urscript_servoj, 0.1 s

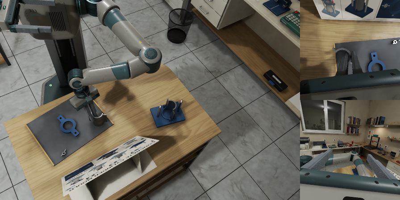R joints 75 13 -21 139 -97 72 36, 367 70 1361, 6 100 -7, 100 -6 -6, 128. L joints 86 36 -93 120 -112 96 119, 572 181 890, 25 18 -95, 58 -81 0, 12. Torso joints 671. Base. Camera 1174 267 2052, -50 16 -85, 15 98 10
servoj([1.3028, 0.2292, -0.3643, 2.4178, -1.7014, 1.2493, 0.6215]) # right
rq_move(0) # right
servoj([1.4962, 0.6281, -1.6156, 2.0918, -1.9466, 1.6794, 2.0821]) # left
rq_move(231) # left
set_torso([0.671])
set_base([0.000, 0.000, 0.0000])

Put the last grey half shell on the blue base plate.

servoj([1.5149, 0.6358, -1.6046, 2.1024, -1.9272, 1.6813, 2.0463]) # left
rq_move(255) # left
set_base([0.000, 0.000, 0.0004])
